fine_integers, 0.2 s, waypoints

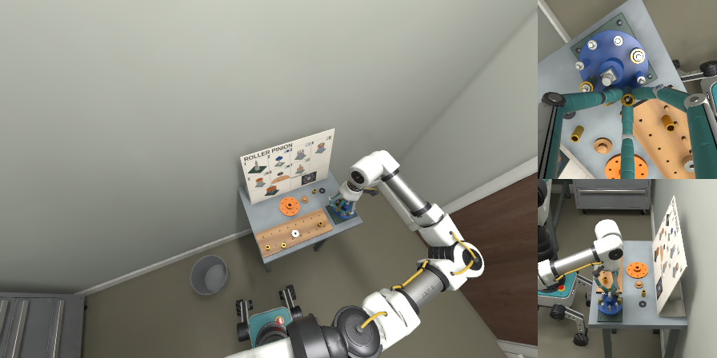R 468 -411 883, 0 0 -100, -59 81 0, 12, tips 0 -13 199, 11 6 199, -9 6 199. Base. Camera 195 -26 1723, 50 -12 -86, -24 -97 -1
46842,-41069,88346,9767,-29815,36,1162,0,-1251,19858,1141,641,19913,-946,568,19921,0,0,0

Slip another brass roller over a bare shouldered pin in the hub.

46864,-41060,87597,9767,-29816,28,0,0,-314,19562,-314,-131,19338,436,-71,19416,0,-3,0
